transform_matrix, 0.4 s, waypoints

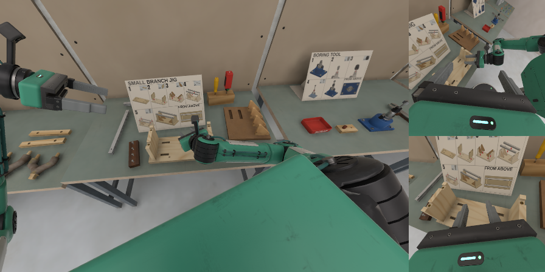R 519 -134 187, 86 4 -51, 7 -100 4, 42. L 512 81 447, -8 -85 -52, -98 -4 21, 110. Base. Camera 123 -32 678, 55 -27 -79, -43 -90 0
right matrix: 0.505 0.066 0.861 0.519 0.069 -0.997 0.036 -0.134 0.860 0.041 -0.508 0.187; gripper: 0.042
left matrix: 0.195 -0.978 -0.077 0.512 -0.523 -0.038 -0.851 0.081 0.829 0.207 -0.519 0.447; gripper: 0.110
base: 0.000 0.000 0.000

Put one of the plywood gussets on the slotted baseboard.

right matrix: 0.435 0.387 0.813 0.501 0.272 -0.917 0.291 -0.294 0.858 0.095 -0.504 0.179; gripper: 0.039
left matrix: 0.195 -0.978 -0.077 0.512 -0.523 -0.037 -0.851 0.079 0.830 0.207 -0.519 0.448
